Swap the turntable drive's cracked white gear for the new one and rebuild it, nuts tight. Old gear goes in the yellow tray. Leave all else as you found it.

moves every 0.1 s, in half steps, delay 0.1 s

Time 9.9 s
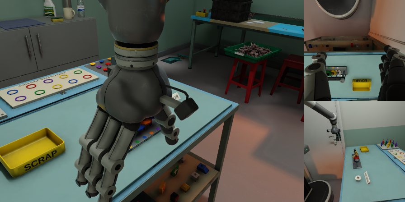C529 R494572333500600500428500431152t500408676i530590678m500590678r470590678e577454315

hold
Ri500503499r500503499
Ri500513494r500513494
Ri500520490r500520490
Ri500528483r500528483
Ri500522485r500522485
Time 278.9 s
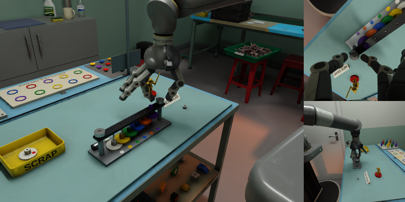C529 R508593431500600500402500481035t500469676i530624657m500528678r470624657e603501416

R501498498500404500500
R501500498500406500500e500500500
R500500500503406499500
R500502500502404501500e500500500
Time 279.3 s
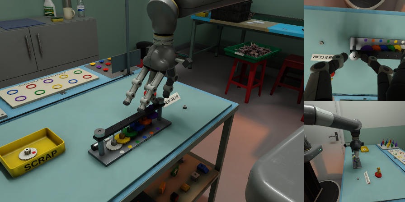C529 R508593431500600499440499420035t500469676i530624657m500528678r470624657e603500415

R500504500500404500500
R502506501500406500500e499504502
R500504500500406500500
R500502500500406500500t500506500m500495500e499502502
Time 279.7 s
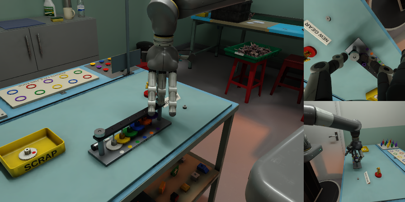C529 R508594431500600500508500400035t500469676i530624657m500528678r470624657e603500415

R500500500500406500500
R500500500500418500500m500495500e498500499
R500500500502486501500t500501499m500498499
R500500500500558500500t500504498i500498502m500494498r500498502e502502501
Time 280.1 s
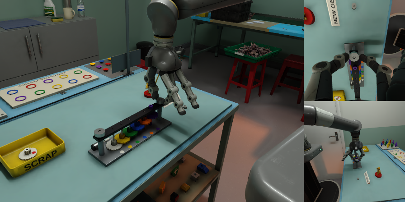C529 R509594431500600500570500429027t500474676i530624657m500524678r470624657e603500415

R500500500500590500500t500508497i500493506m500487496r500493506
R500500500500596500500t500511496i500493506m500484494r500493506e499504502
R498500499500596500500i500492506m500484494r500492506
R500500500500596500500t500511497i500492506m500483494r500492506e499504502
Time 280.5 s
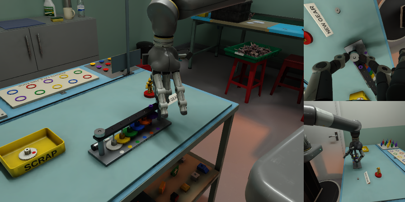C529 R509594431500600500521500402024t500475675i530619661m500522678r470619661e603500415

R500498500500596500500i500492506r500492506
R499500502500596500500i500492505r500492505e501504503
R499500502500594500500i500492505r500492505
R499500502500594500500i500492505r500492505e501504503
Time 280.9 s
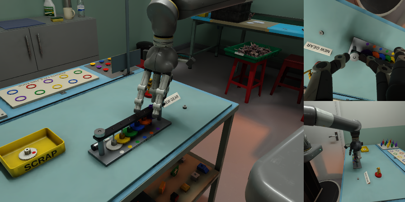C529 R508594431500600500450500413023t500476675i530610668m500522678r470610668e603500416

R499500502500596500500i500492505r500492505
R499500502499596502500i500492504r500492504e502506501
R499500502499594502500
R501500503500594500500e503506502
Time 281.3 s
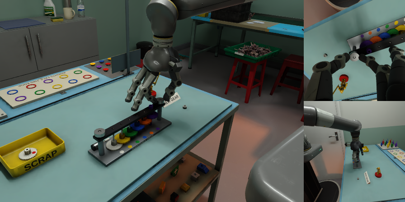C529 R508594431500600500405500469023t500475676i530600674m500522678r470600674e603501416

R501500503500596500500i500496501r500496501
R501500503500596500500e503504502
R501500503500596500500
R501500503500596500500e503506502
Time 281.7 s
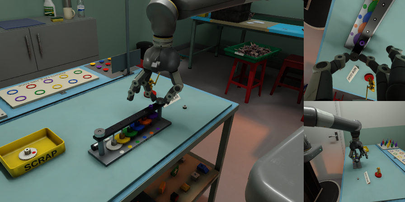C529 R508594431500600500408500540023t500475676i530595676m500522678r470595676e603502416

R502500501500596500500
R502500501500594500500e503506502
R502500501500594500500
R502500501500596500500e505508503
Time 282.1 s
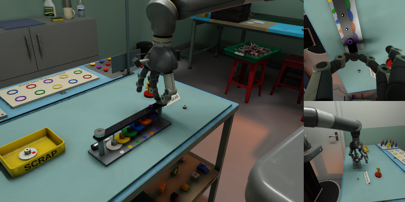C529 R508594431500600500458500591023t500475676i530594676m500522678r470594676e603503417

R502500501502596501500
R503500502500596500500e506506501
R503500502500596500500
R502500501500596500500e503508502
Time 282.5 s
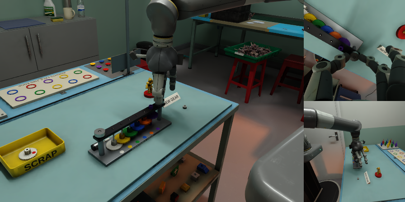C529 R508594431500600500529500596024t500475676i530594676m500522678r470594676e604504417

R503500499500596500500
R501502498500594500500e502510504
R500504500500594500500i500501500m500489497r500501500
R500506500500586500500t500505498i500504499m500497499r500504499e501512506
